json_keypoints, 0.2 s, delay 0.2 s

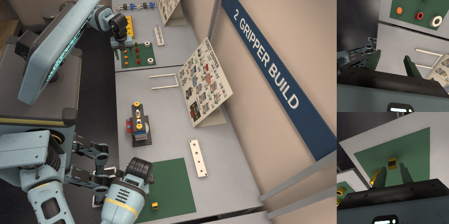R 352 -311 69, 0 0 -100, 8 100 0, 36. L 328 399 169, 1 -1 -100, 100 0 1, 64. Base. Camera 384 -565 971, 13 56 -82, 98 -18 3
{"right": {"points": [352.8, -310.5, 189.0, 350.2, -338.8, 69.0, 354.7, -282.5, 68.9]}, "left": {"points": [327.3, 399.2, 289.4, 370.0, 398.4, 169.6, 285.9, 398.6, 169.2]}, "base": [0.0, 0.0, 0.000]}

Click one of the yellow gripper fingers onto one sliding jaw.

{"right": {"points": [352.4, -310.6, 158.5, 350.0, -338.9, 38.6, 354.5, -282.7, 38.5]}, "left": {"points": [327.1, 399.1, 289.3, 369.8, 398.3, 169.5, 285.7, 398.5, 169.0]}, "base": [0.1, -0.1, 0.000]}
